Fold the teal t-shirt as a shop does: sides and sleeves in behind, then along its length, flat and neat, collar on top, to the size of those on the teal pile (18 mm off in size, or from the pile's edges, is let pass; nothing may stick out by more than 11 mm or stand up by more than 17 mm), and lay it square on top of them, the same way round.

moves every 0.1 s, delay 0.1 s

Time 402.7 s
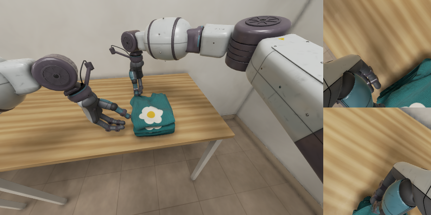C542 R470589380505577436496564577000t520549653i530563655m506554651e569518338 L465585326580559507559419505039t521472653i530412654m506412654e349523254 E490542

Rt501487500i500517501m499524504
Rt502486500i500519500
Ri500512499m500510501
Rt500497500i500503499
hold
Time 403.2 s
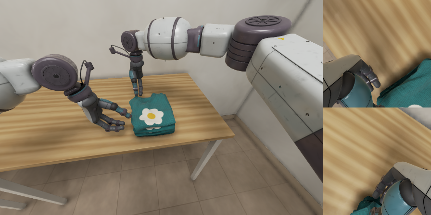C542 R470588380505577436496564577025t521535653i530581655m505579654e569518338 L465585326580559507559419505044t521474653i530410654m506410654e349523254 E490542

Ri500499500
R500499499t500501500
hold
R500498499
R500498500
R499498503
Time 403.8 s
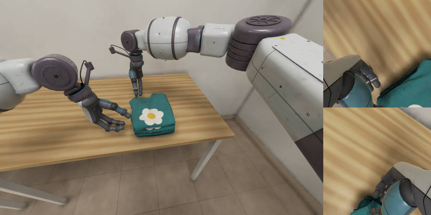C542 R470588379505577436496564577024t521536653i530581654m505581654e569517338 L465585326580559507559419505044t521474653i530410654m506410654e349523254 E490542

R499498505
R499498505
R499498505
R499497505
R501494505500502501500t500502500i500498500m500497500e499496500
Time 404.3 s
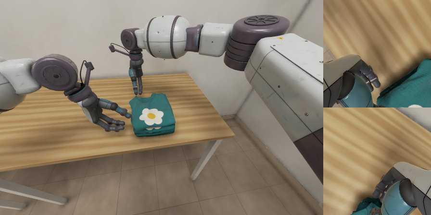C542 R469587382505577436496564577024t521536653i530581654m505581654e567517338 L465585326580559507559419505044t521474653i530410654m506410654e349523254 E490542

R505488505500508501500t500504500i500496500m500495500e507491498
R510483504499513500500i500496500e512490497
R513482501499514500500t500501500i500499500m500499500e516489496
R515483499499514500500t501510498i500494499m500497499
R517485496499514500500t500501500i500498500m500499500
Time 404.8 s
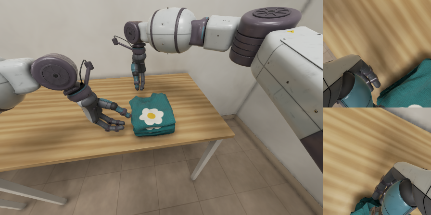C542 R472580383494576436507565576017t521539653i530577654m505576654e572513337 L465585326580559507559419505044t521474653i530410654m506410654e349523254 E490542

R518487494499513500500t500504499i500497499m500498499 L499500502
R521489492499513500500t499497501i500501500m500501500 L495500506
R523490490499514500500i500501501 L492501511500500501500
R525491487499514500500m500501501 L490501514
R525493483499514500500e534492489 L490501516500499502500
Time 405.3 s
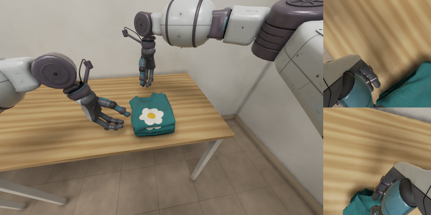C542 R483572379476575439528566570013t521541653i530575655m505575654e590508332 L463585330580560507559420505044t521474653i530410654m506410654e349524254 E490542

R521495477500513500500e532490488 L490501517
R516497473500513500500e530493488 L490502519500499502500
R512499471500513500500e527496489 L490503521
R510500471500513500500e524495489 L492503522500500502500
R508500471499513500500e521493489 L495502523500499502500
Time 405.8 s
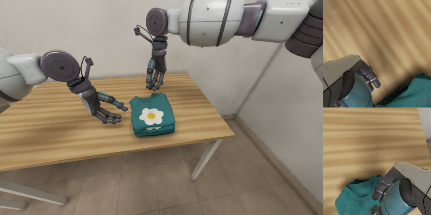C542 R492570366460575447545566560013t521541653i530575655m505576655e606505326 L457587340578562507561421506044t521474653i530410654m506410654e351523258 E490542

R506501471499513500500 L497503523500499503500
R504501472500513500500 L498504523
R501503472500513500500 L500504522500499502500
R499503471499513500500 L502504522500499502500e511497517
R496503471499513500500e505493495 L504504521500499502500e511495518
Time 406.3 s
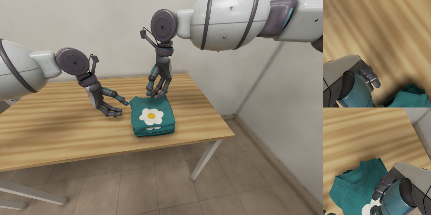C542 R494571350448575459558566547013t521541653i530575655m505576655e614503321 L456589352576565508564424507044t521474653i530410654m506410654e356523267 E490542

R495504471500513500500 L504504519500499502500
R492504471500513500500 L504503517
R490506471500513500500 L505504515501499501500
R490505477500511500500 L504503511501499501500
R495503488 L502502505
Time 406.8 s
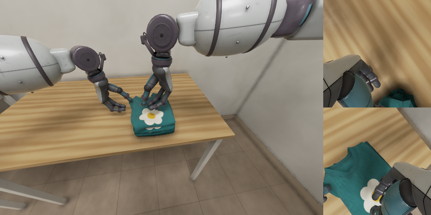C542 R490573337440575472567566533013t521541653i530575655m505576655e614499320 L458590361574566508566425508044t521474653i530410654m506410654e361523274 E490542

R499501497 L500501501
hold
L500500500
L502500500500500499500t500501500i500499500m500499500
L506500500500500497500
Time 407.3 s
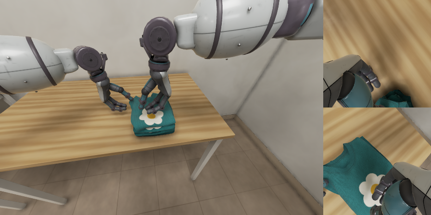C542 R488574334439575474569566529013t521541653i530575655m505576655e613499320 L459591363574567509566425508044t521474653i530410654m506410654e362523275 E490542

L509500500500500495500t500502500i500498500m500498500
L509500500501500495500
L509500501501500495500t500502500i500498500m500498500
L510500501501500494500
L508499500501500495500
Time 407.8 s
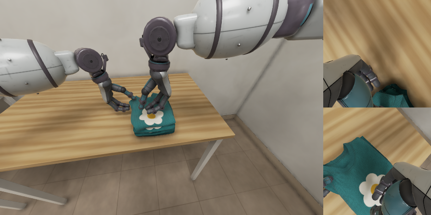C542 R489574334439575474569566529013t521541653i530575655m505576655e613499320 L464591363579560509560420507049t521477653i530408654m506407654e361526275 E490542

L504496500e500496499
L502493500e501493500
L501492500
L501494500
L500492501
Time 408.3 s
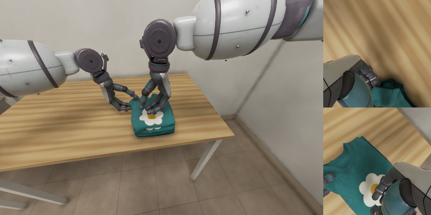C542 R488575334439575474569566529013t521541653i530575655m505576655e613500321 L466589363581557510557418506049t521477653i530407654m506407654e361525275 E490542

L501494500t500498500
L503497500499500502500t501494499i500502500m500501500
L505498501499500503500t500498500m500502500
L505499502500500504500t500496500i500502500
L503500501500500503500t500501500
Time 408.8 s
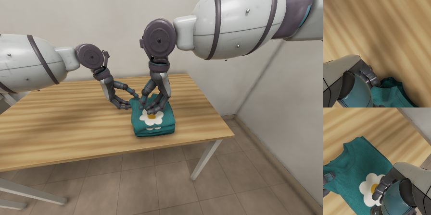C542 R488575334439575474569566529013t521541653i530575655m505576655e613499321 L467587363580560510559420507045t521474653i530409654m506408654e363523277 E490542

L501501500499500502500t500497500i500503500m500503500
L499501500499500502500t500497500i500504500m500505500
L499501500500500502500i500504500
L500502500500500502500t500497500i500504500m500505500
L500502500t500497500i500504500m500505500
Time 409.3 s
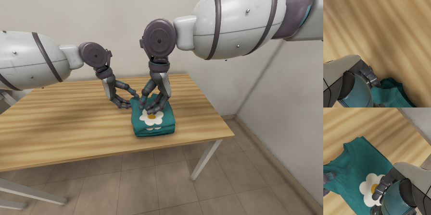C542 R488575334439575474569566529013t521541653i530575655m505576655e613499321 L467587363577563509563423508036t522470653i530413654m506413654e365522278 E490542

L499502500500500502500t500497500i500504500m500505500
L498502500t500496500i500504500m500505500
L499502500500500502500i500504500m500505500
Lt500496500i500504500m500505500
L500501500500500501500t500496500i500504500m500505500
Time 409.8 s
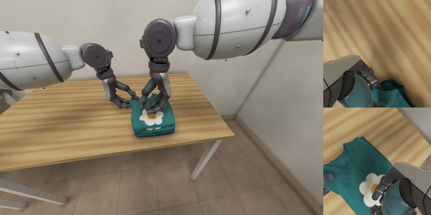C542 R488575334439575474569566529013t521541653i530575655m505576655e613499321 L467588364575566509565425508024t522465653i530420654m506421654e365522279 E490542

L499502500500500502500t499496500i500504500m500505500
Lt499496500i500504500m500505500
L499501500499500502500t500496500i500504500m500505500
L499502499t500496500i500505500m500505500
L499502500500500502500t500496500i500505500m500505500
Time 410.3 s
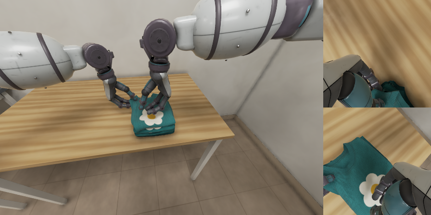C542 R488575334439575474569566529013t521541653i530575655m505576655e613499321 L466589363573568509567427508011t521459653i530426655m506429655e366521280 E490542

Lt500495500i500505500m500505500
L499501500500500502500t500495500i500505500m500505500
L498502499t500494500i500506500m500506500
L499502500500500501500t500493499i500506499m500506499
L499501500500500501500t500497499i500508499
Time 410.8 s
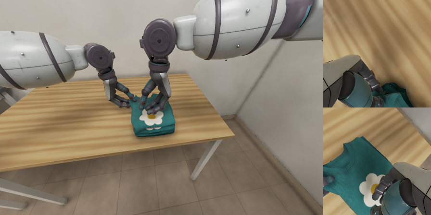C542 R488575334439575474569566529013t521541653i530575655m505576655e613499321 L465590363571570509569429508003t521457654i530432656m505435656e366521280 E490542

Lt501489497i500507498
Lt502475492i499515494m501508496
Lt504463486i498521490m501512494
Lt504460483i498524488m502513493
Li495523489
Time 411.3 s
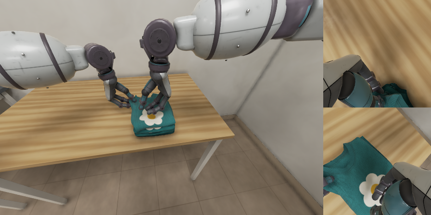C542 R488575334439575474569566529013t521541653i530575655m505576655e613499321 L465590363570571509570429508000t522456655i536436655m505436656e367521280 E490542

Lm502514492
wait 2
Li497522489
hold
R507502501
R517506502
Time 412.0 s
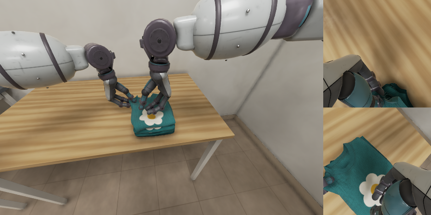C542 R489575334439575474569566529013t521541653i530575655m505576655e614500320 L465590363570570509570429508000t519455654i531436655m508436656e367521280 E490542

R525508503
R527508503e524508488
R527508503e523506487 Le500497502
R526508502
R519508502
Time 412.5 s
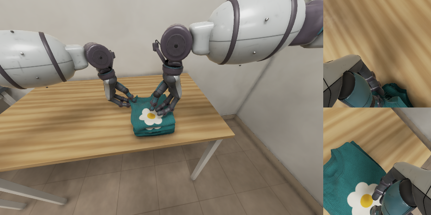C542 R502578335439575474569567529013t521541653i530575655m505576655e627504314 L465590363570570509570429508000t519455654i531436655m508436656e367519280 E490542

R509510501
R502510501
R500511500
R501510500
R502510499
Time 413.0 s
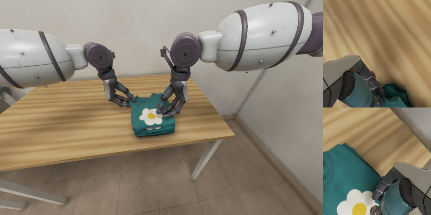C542 R506584335439575474569566529013t521541653i530575655m505576655e629507313 L465590363570570509570429508000t519455654i531436655m508436656e367519280 E490542

R502510499
R501510500
R501508499 L500500501
R501504498 L500500503
R501502497i500501500e500498499 L500500504
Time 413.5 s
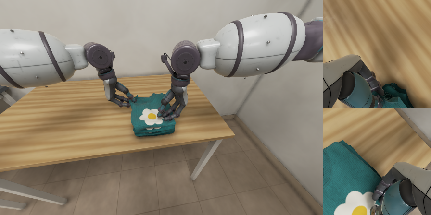C542 R507588335439575475569566529012t521541653i530574655m506573654e630509314 L465590363570570509570429508000t519455654i531436655m508436656e367519280 E490542

R500502497m500504501e500497499 L500500505
R500502496i500502500 L500500505
R500502496m500505502 L501500505
R501502496m500505502 L501500504
R501502496m500506502 L501500504
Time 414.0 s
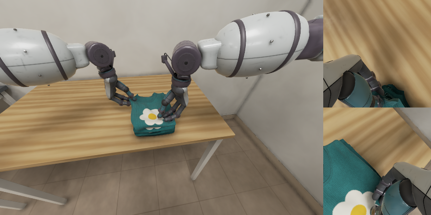C542 R507587334439575475569566530012t521541653i530575654m506573653e630508313 L465589366570570509570429508000t519455654i531436655m508436656e368519282 E490542

R500502496m499506502 L500500505
R500502496 L500500505
R500503496m499506502 L500500505
R501503496 L500499504
R501503495i499501500m499506503 L500499504
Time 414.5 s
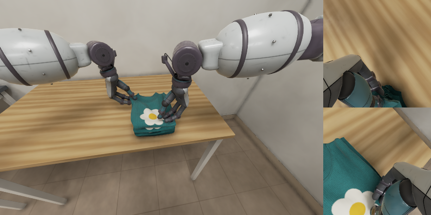C542 R507587333439575475569566530013t521541653i530575654m506574654e630508313 L466589368570570508570429508000t519455654i531436655m508436656e369520283 E490542

R501503495m499507503 L500500505
R500503496
L500500502
R500503498
Ri501501500
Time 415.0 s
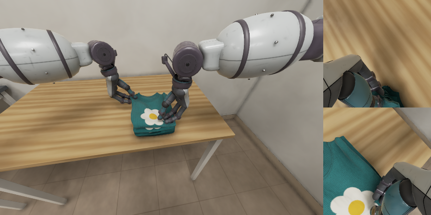C542 R507587331439575475569566530014t521541653i530576654m506575655e630508313 L466589370570570509570429508000t519455654i531436655m508436656e370520284 E490542

Ri501501501
Rm498507502
hold
hold
Rm499507502
hold
hold
hold
Ri500500499
Rm500507502
hold
hold
hold
hold
Ri500500501m499508502
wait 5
Ri499501500
hold
hold
hold
hold
Ri501501500
hold
hold
hold
hold
